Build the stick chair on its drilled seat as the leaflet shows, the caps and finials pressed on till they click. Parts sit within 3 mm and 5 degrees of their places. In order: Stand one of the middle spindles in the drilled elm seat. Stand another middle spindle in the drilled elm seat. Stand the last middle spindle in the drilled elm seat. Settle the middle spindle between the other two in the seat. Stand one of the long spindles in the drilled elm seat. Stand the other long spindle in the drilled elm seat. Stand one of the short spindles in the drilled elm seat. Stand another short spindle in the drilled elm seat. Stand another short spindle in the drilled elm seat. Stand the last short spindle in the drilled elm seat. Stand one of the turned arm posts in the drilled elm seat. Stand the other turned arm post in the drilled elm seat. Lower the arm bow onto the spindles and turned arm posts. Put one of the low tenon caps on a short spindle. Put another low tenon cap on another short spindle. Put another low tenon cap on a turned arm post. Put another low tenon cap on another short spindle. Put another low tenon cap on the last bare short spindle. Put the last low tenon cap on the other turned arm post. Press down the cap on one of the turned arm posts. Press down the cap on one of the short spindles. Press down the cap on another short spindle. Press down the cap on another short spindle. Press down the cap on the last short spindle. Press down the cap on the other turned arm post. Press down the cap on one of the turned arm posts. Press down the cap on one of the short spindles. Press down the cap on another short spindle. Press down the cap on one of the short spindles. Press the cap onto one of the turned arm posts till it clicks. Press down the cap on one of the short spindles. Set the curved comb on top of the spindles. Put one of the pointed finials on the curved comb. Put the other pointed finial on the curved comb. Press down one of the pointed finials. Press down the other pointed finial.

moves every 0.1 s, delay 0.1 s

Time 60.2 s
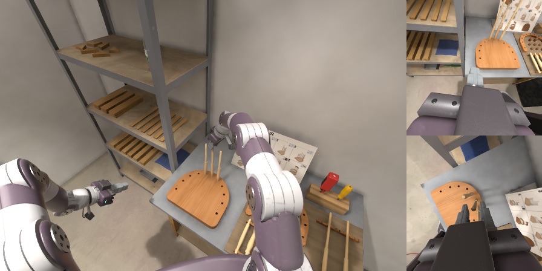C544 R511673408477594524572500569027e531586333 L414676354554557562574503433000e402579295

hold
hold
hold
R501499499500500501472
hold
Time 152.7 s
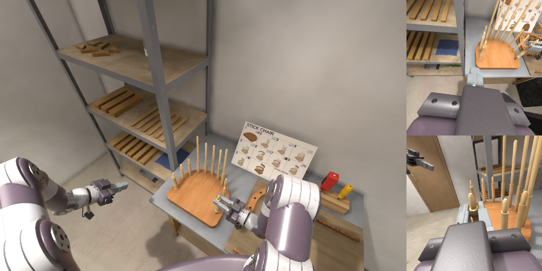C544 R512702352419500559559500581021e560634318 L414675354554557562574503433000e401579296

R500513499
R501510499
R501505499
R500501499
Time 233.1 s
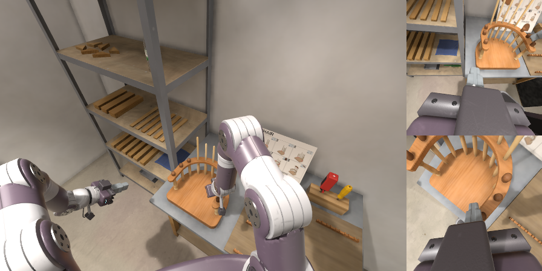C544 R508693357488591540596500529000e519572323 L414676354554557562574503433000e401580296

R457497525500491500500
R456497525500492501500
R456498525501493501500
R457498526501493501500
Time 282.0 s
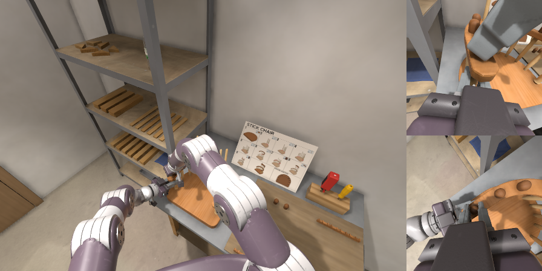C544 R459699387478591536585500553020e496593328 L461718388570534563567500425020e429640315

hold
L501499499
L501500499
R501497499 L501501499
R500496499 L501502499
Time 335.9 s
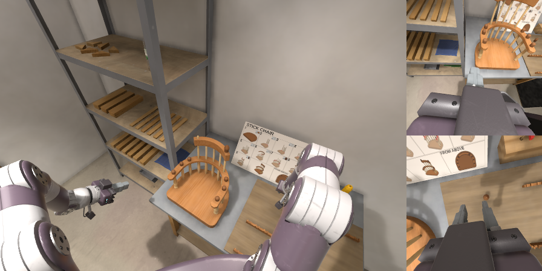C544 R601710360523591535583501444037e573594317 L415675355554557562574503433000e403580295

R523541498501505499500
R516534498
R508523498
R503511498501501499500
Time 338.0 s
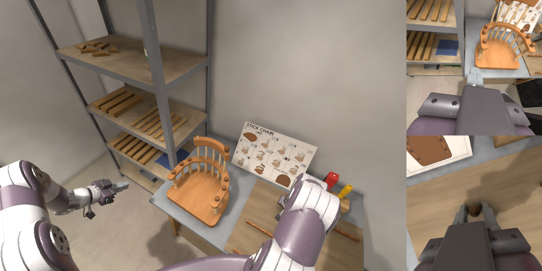C544 R612742359526591533578500438037e579626318 L415675355554557562574503433000e403580295

hold
R500499499
hold
R500495499
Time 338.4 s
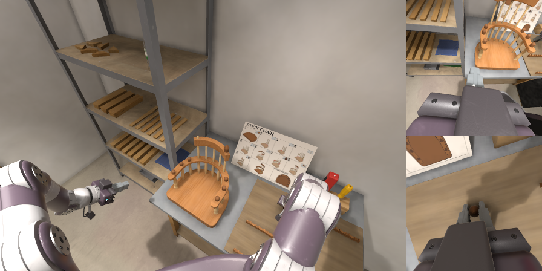C544 R612742359526591533578500438023e579626318 L415675355554557562574503433000e403580295

R500487499
R498476500
R495465501500499500500
R489457504500497500500
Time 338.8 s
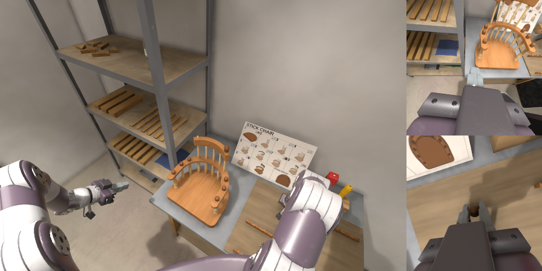C544 R612738359526591533578500438023e579620318 L415675355554557562574503433000e402580295

R482453508499495501500
R476453510499494501500
R473453511500493500500
R472453512500493500500
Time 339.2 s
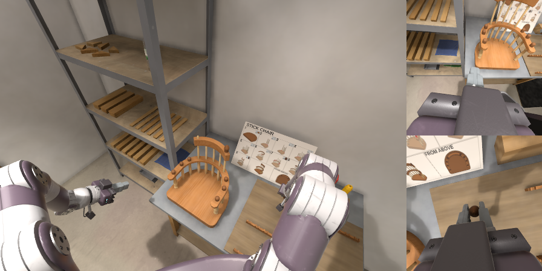C544 R605716363524591535582500443023e575601319 L415675355554557562574503433000e403580295

R471454513500493501500
R470455513500492501500
R469456513499491501500
R467457514499491501500
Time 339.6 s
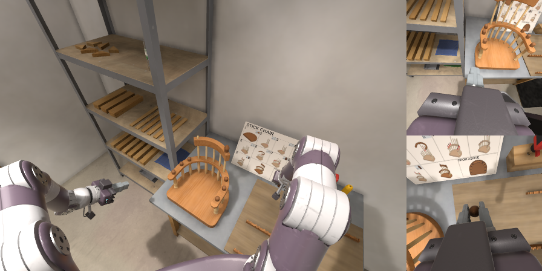C544 R593696368520590538588500453023e566583317 L415675355554557562574503433000e403580295

R465458515500491501500
R464459516500491501500
R462460516500491501500
R461461516500490501500
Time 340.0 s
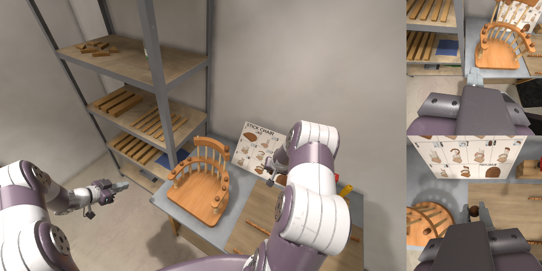C544 R581680374516590540593500463023e556569314 L415675355554557562574503433000e403580295

R460462517500490500500
R459464517500490500500
R458466518500489501500
R457468518500489501500
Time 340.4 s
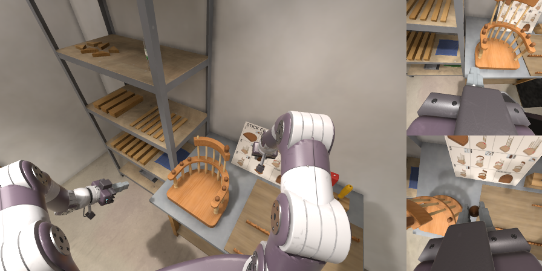C544 R562661383510590542598499479023e547560311 L415675355554557562574503433000e403580295

R456470518500489501500
R455472520500489501500
R454475520500489501500
R452480520500489500500
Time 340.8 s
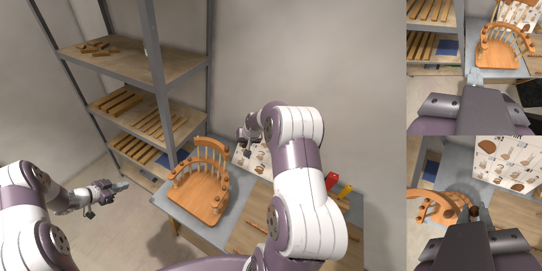C544 R546650390503591542600500493023e539556310 L415675355554557562574503433000e403580295

R450484520500489500500
R450489521500490501500
R450495521501490501500
R450501521501490501500
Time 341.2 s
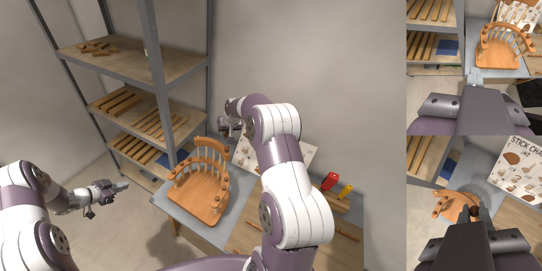C544 R522642401496591541599499510023e531558315 L415675355553557562574503433000e403580295

R450507520501491501500
R454513519501492501500
R460519517501493501500
R471520512501495501500
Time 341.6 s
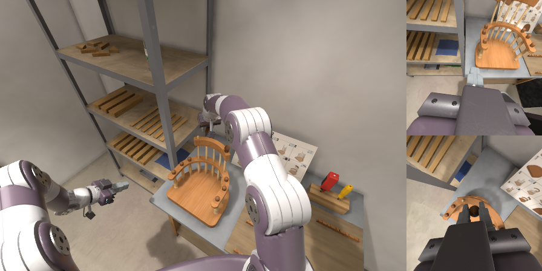C544 R501645411491591541597500523023e522568324 L415675355553557562574503433000e403579295

R485517505
R495510500
R500504499500499500500
hold
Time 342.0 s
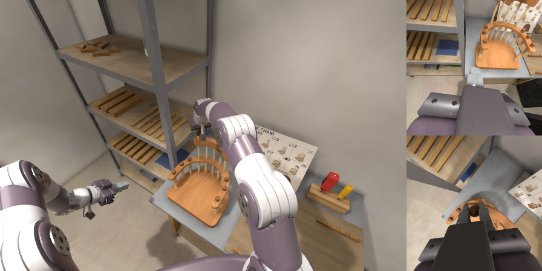C544 R493652414488590541596500527023e518576328 L415675354554557562574503433000e403579294

R501499499
hold
R500501499
R500504499
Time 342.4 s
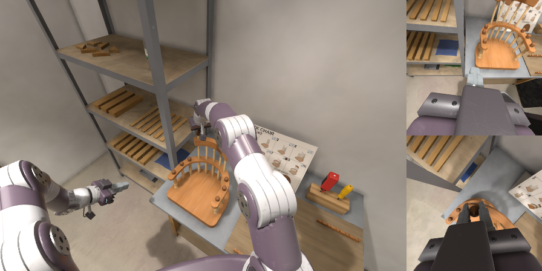C544 R493652415488591540596500528023e518576328 L415675354554557562574503433000e403580295

R500507499
R501509499
R501510499
R501509499
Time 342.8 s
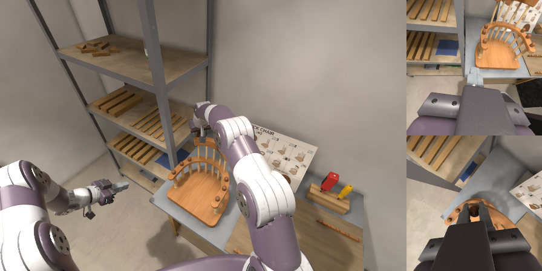C544 R492656415488591540596500528023e518578329 L415675354554557562574503433000e403580295

R501506499
hold
R501500498
hold
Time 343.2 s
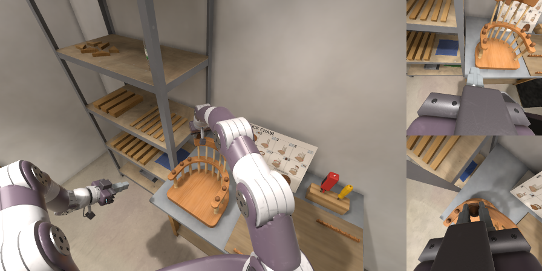C544 R492658415488591541596500528023e518579330 L415675354554557562574503433000e403579295

hold
R501500499500500500510
hold
hold
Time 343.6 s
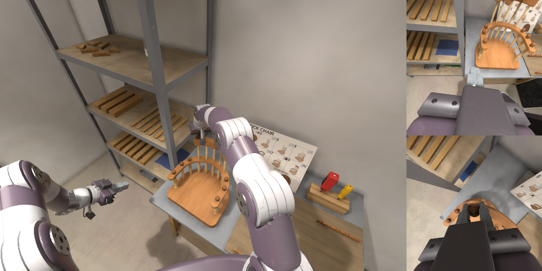C544 R492659415488591541596500528033e518579330 L415675355554557562574503433000e403580295

hold
R501495499
R501490499
R501482499
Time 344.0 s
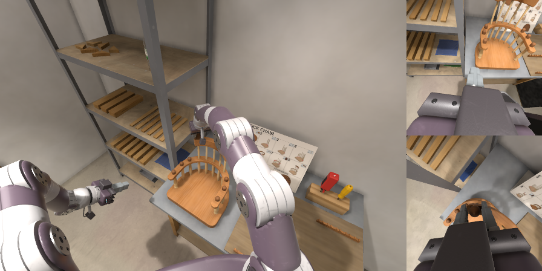C544 R492658415488591541596500528033e518579330 L415675354554557562574503433000e403580295

R501474499
R501474498
R501480498
R501488499
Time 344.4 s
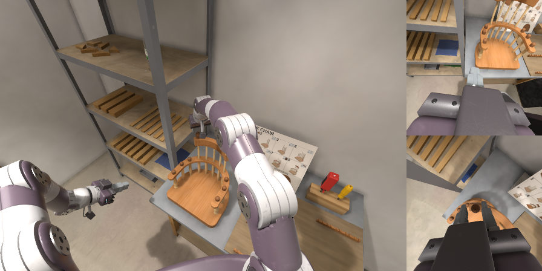C544 R492649415488591541596500528033e518574328 L415675354554557562574503433000e403580295

R501495500
hold
hold
R501499498
R501498498503500501466
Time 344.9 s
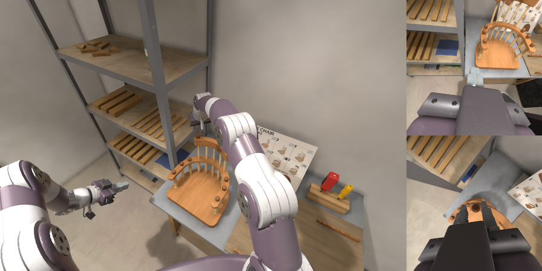C544 R492646415488591541596500528033e518574327 L415675354554557562574503433000e403580295

R501497499507500502500
R501495501511500504500
R500494501515500505500
R500494501517500505500
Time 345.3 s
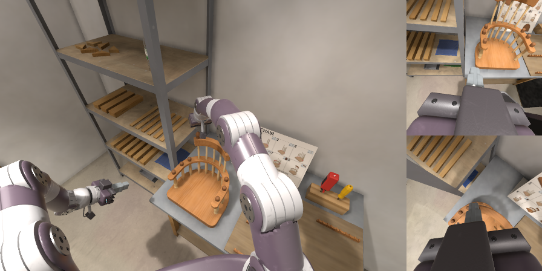C544 R492645415485586549596500528000e519570324 L415675354554557562574503433000e403580295

R500495501518500505500
R501496501518500506500
R501497500518500506500
R501497501518500506500
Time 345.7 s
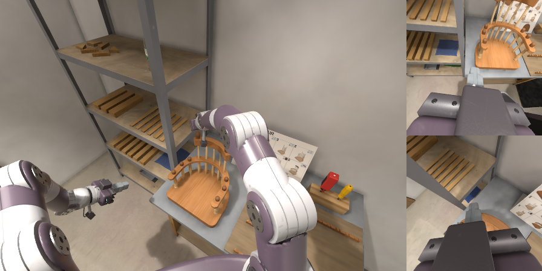C544 R492643416479568570596500528000e521567319 L415675355554557562574503433000e403580295

R500497501518500505500
R500498500518500505500
R501498499518500506500
R501499499518500506500
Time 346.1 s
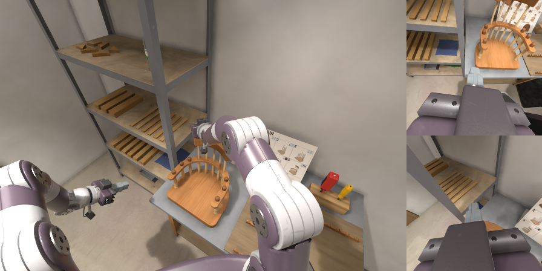C544 R492643417475545586596499528000e521570318 L415675355554557562574503433000e403580295

R501501499518500506500
R501502499518500506500
R501503498518500506500
R501505498516500505500
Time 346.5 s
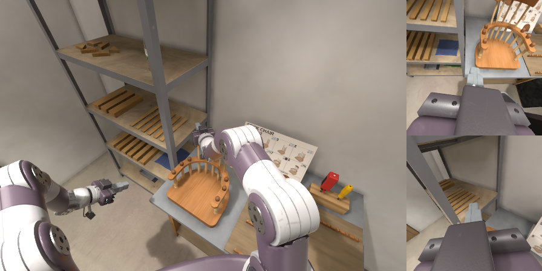C544 R492643417472518594596500528000e520579320 L415675355554557562574503433000e403580295

R501510499511500503500
R501514499506500502500
R501515499
R501513498
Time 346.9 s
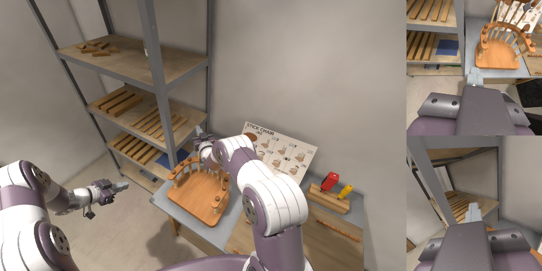C544 R492647416472501596596500528000e519590324 L415675355554557562574503433000e403580295

R501515498
R502510499
R503502499
R511494494497501499500
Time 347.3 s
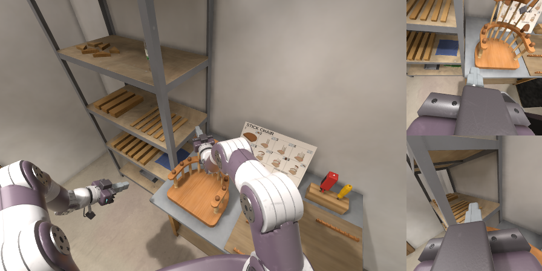C544 R492648418472497596596500528000e519592326 L415675355554557562574503433000e403580297

R523487485498503499500
R535485476500505500500
R543490470500507500500
R547495469500508500500
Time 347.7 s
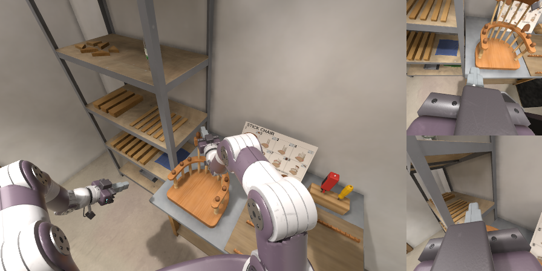C544 R501644410476500597597500524000e523584320 L415675354554557562574503433000e403579294

R547499470500508500500
R543504474500508500500
R537508478500508500500
R526511484501506500500
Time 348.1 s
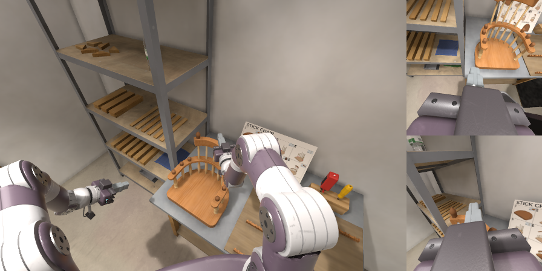C544 R520644397487500599599500513000e530579316 L415675355554557562574503433000e403580295

R513514492
R504514498
R501515498
Re501512485
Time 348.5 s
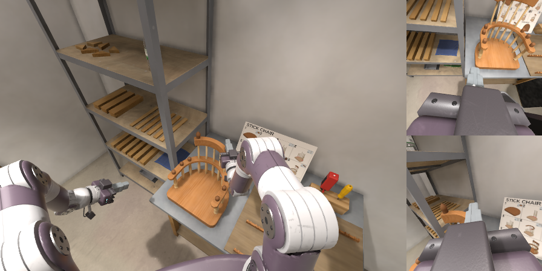C544 R526647394492498600600500508000e533583317 L415675355554557562574503433000e403580296

R502510498
R502503498
R502494500
R501490501
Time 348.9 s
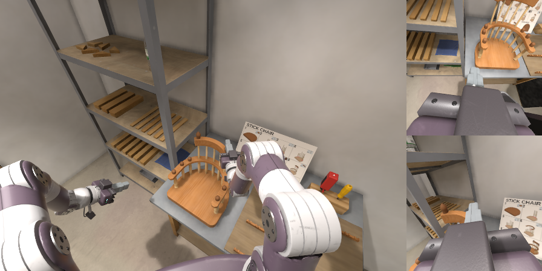C544 R527648393492498600600499508000e533584315 L415675355554557562574503433000e403580296

R500491499
R500496497
Re502502491
Re502502492
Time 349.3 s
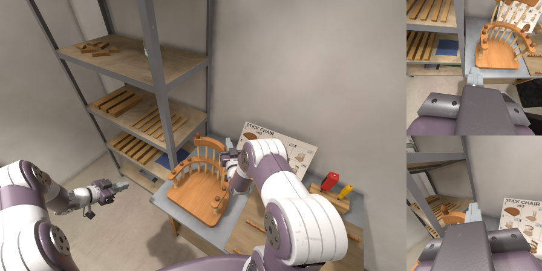C544 R526645393492500600600500508000e533580312 L415675355554557562574503433000e403579295

hold
hold
hold
R501494495500500500540 L501499499500500500540
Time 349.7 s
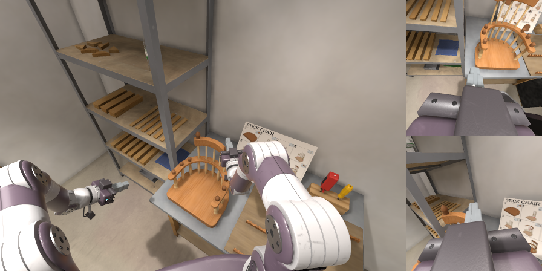C544 R526645393492500600600500508000e533581311 L415675355554557562574503433000e403580295

R502489490500500500540 L501499499500500500540
R502485482500500500540 L501499498500500500540
R503483474500500501520 L500499498500500500521
R503485469
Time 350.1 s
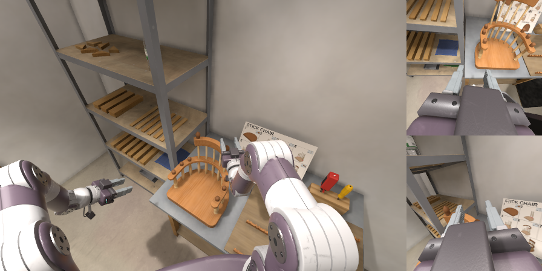C544 R527641388492500600600500508052e533576307 L415675355554557562574503433049e403580295

R503490469
R503494476e501493491
R503497484e500495499 Le499500500
R502498492
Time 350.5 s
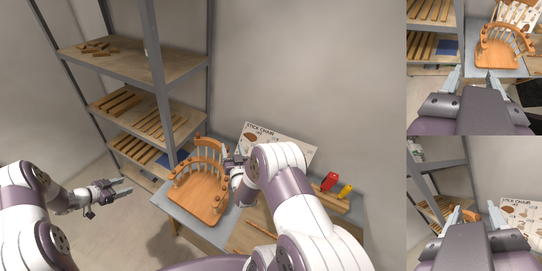C544 R528637376492500600600500508060e534571300 L415676355554557562574502433060e403580296

hold
hold
hold
L501499499
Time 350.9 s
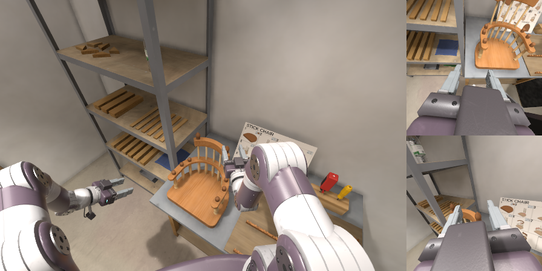C544 R528637374492500600600500508060e534571300 L415676355554557562574502433060e403581295

hold
R500500499
hold
hold
hold
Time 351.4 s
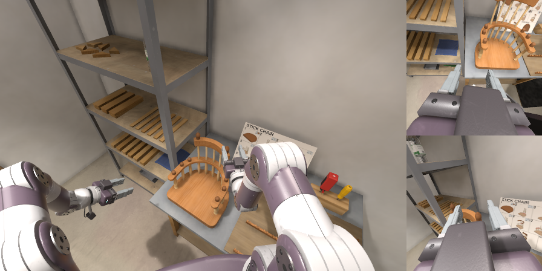C544 R528638374492500600600500508060e534571300 L415676355554557562574502433060e403581295

hold
hold
hold
R501499499
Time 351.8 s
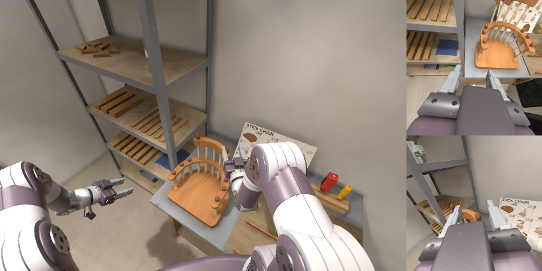C544 R528638374492500600600500508060e534571300 L415676355554557562574502433060e403581295

hold
hold
hold
hold
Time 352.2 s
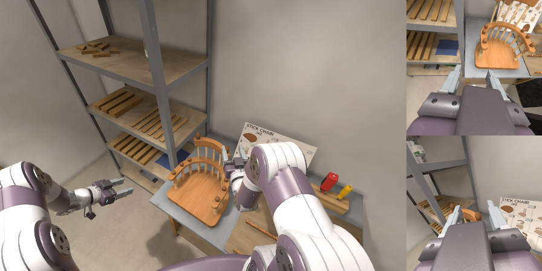C544 R528637374492500600600500508060e534571300 L415676355554557562574502433060e403581295

done
